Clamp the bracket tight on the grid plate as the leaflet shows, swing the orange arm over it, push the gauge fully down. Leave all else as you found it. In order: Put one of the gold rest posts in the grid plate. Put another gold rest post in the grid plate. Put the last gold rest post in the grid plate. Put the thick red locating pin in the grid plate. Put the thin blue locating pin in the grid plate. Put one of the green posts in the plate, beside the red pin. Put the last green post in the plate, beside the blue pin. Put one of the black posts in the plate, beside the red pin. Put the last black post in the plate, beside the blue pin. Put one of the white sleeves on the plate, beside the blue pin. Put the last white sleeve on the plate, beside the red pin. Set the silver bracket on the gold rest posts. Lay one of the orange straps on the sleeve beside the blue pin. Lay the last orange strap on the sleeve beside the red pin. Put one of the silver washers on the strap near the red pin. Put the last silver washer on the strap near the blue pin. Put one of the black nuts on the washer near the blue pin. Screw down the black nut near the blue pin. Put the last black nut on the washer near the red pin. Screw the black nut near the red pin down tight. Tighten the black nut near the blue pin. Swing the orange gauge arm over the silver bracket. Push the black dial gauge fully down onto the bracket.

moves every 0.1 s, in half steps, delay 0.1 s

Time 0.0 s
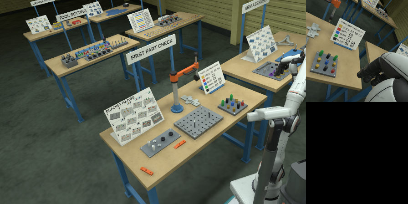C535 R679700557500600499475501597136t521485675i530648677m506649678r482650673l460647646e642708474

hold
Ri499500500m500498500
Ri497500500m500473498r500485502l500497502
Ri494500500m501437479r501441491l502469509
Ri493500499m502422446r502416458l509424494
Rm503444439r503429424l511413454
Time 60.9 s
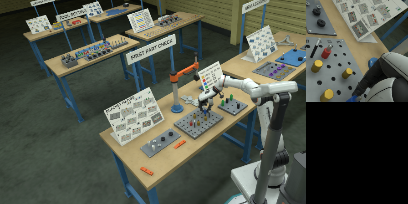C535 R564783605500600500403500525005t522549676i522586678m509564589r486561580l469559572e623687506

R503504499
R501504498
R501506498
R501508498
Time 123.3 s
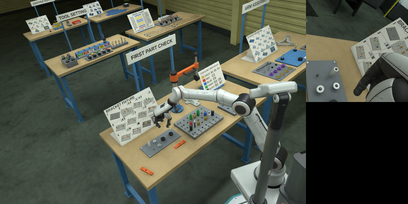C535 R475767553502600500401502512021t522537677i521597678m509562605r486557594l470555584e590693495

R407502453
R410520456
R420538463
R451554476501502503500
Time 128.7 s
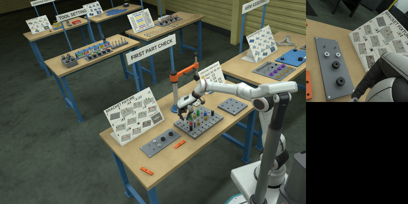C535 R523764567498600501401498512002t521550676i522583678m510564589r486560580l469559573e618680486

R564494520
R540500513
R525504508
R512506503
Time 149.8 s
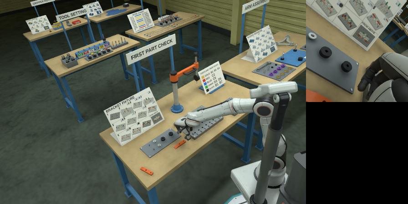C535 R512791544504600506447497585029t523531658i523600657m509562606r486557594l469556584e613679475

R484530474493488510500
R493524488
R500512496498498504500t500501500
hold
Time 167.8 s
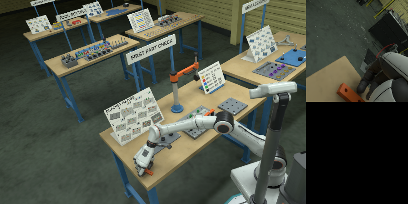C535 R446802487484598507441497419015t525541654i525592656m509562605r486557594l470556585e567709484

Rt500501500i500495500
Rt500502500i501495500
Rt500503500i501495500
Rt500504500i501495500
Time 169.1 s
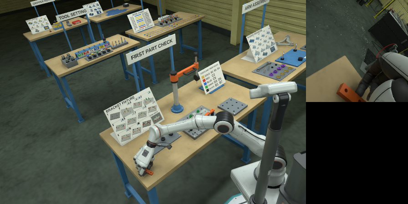C535 R446802487484598507441496419006t524545654i526583656m509562597r486557587l470557578e567709484

Ri503486493m500500496r500501496l500501497
R503496499
R503492499m500501496r499501497l500501497
R503480499500502500500
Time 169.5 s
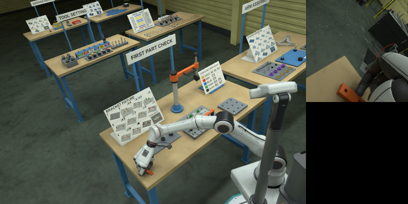C535 R446802487484598507441496419005t524545654i526583657m509562593r486558583l470558575e567709484

R506460501500506500500r499502498l500501498
R514442507500516500500m500501498r500502498
R531436518500534500500
R546436525500548500500r500502499
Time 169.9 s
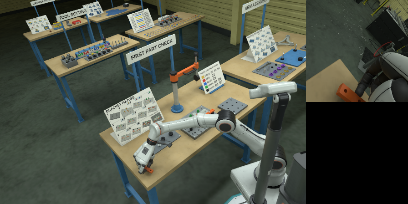C535 R447793488485598509434496425006t524545654i526583657m509563589r486560580l469559573e574701482

R551440527500554500500
R548446525500552500500
R539456521502542501500
R528470516503530499500
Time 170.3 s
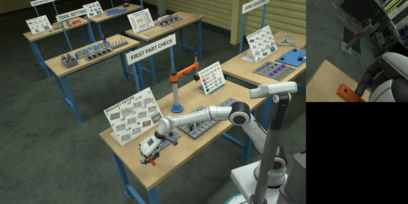C535 R458782494488599513411495456006t524545654i526583657m509564589r486561580l469559572e589688477

R514484507501516498500
hold
hold
hold
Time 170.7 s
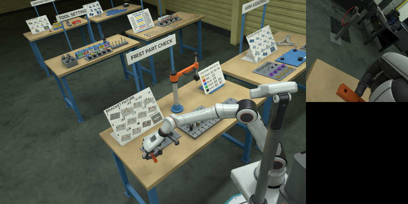C535 R460779496490599514406495465006t524545654i526583657m509564589r486561580l469559572e592687476

hold
hold
R504498502
hold
R504498502
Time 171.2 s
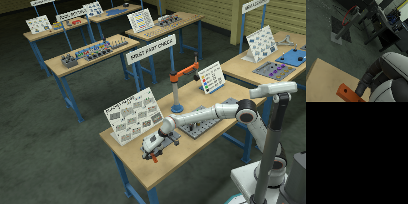C535 R460779496490599514406496465006t524545654i526583657m509564589r486561580l469559572e592687477

hold
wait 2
B502496500
B506485500
B512472500
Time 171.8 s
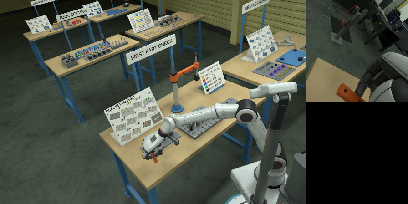C535 R461779496491599514406496465006t524545654i526583657m509564589r486561580l469559572e594687478

B517460500
B521452500
R503498499500500500500 B523447500
B524445500
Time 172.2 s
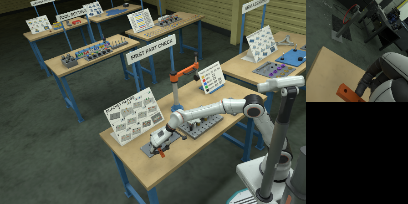C535 R477779509491599514406496465006t524545654i526583657m509564589r486561580l469559572e611687491

B523447500
B520453500
B516461500
B512472500
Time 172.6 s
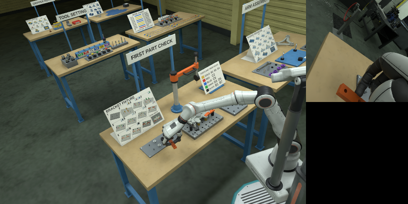C535 R496779523490599514406496465006t524545654i526583657m509564589r486561580l469559572e629687505

B506486500
hold
hold
hold
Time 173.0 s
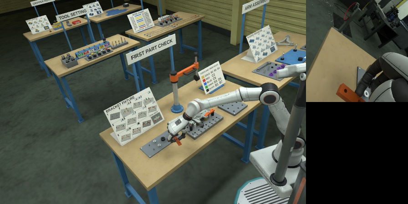C535 R500779527490599514406496465006t524545654i526583657m509564589r486561580l469559572e632687507

hold
hold
hold
R504494502500502500500
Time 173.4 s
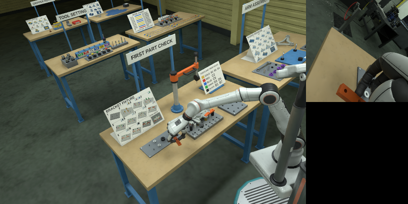C535 R500779527491598515406496465006t524545654i526583657m509564589r486561580l469559572e632687507

R511480514500512500500
R519464529500526500500
R530448548500538500500
R538444559503548499500
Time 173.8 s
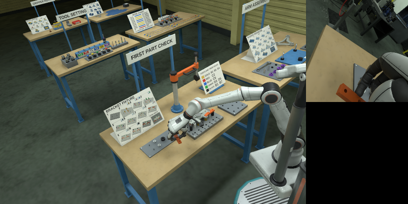C535 R502776530492599515403496474006t524545654i526583657m509564589r486561580l469559572e635685507

R546456565503552499500
R553474566503554499500t503515494
R559494566503554499500
R562508568503554499500
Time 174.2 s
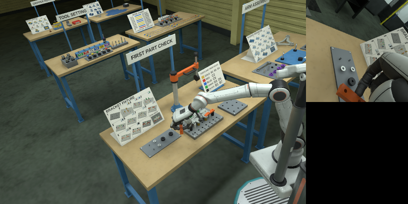C535 R514767545499599517401496517006t525545655i526583657m509564589r486561580l469559572e646681504

R566516570503554499500
R566516570504552497500
R564514569504552497500
R560512569504552497500
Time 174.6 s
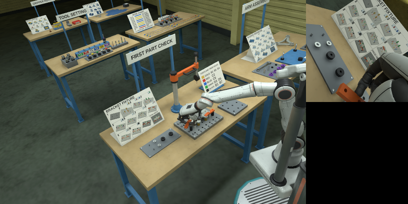C535 R526771558505599516413496549006t525545655i526583657m509564589r486561580l469559572e649680504

R550506558502544496500
R536504544502534496500
R524506529504522497500
R514508516504512497500
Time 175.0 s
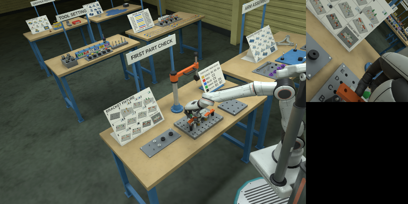C535 R537773571510599513435497576006t525545655i526583657m509564589r486561580l469559572e649680505

R508506506501506498500
R504504500
hold
R501498498503500499500
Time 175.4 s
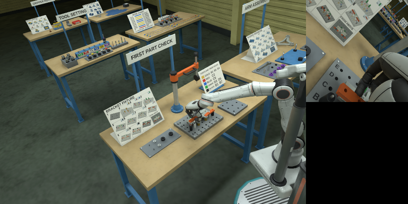C535 R538774573511599513438497578006t525545655i526583657m509564589r486561580l469559572e648680506

hold
hold
hold
R502500501498500499500
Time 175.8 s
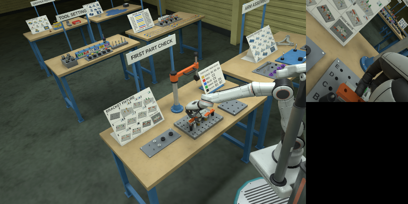C535 R538775573512598514438496578006t525545655i526583657m509564589r486561580l469559572e648680506

R502504501
R502506501497502501500
R502506501
R503506499
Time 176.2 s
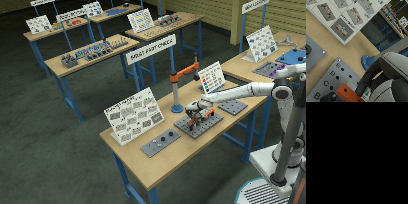C535 R538776573512599512439498579006t525545655i526583657m509564589r486561580l469559572e647681506

R503506499
R503506499
R503506499
R503508499
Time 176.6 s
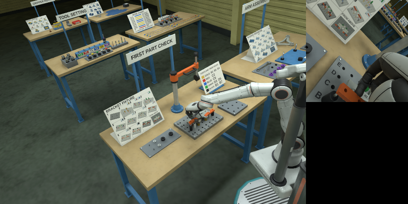C535 R538778573512599512439498579006t525545655i526583657m509564589r486561580l469559572e647681506

R500508500
R500508500
R503508499
R503508499
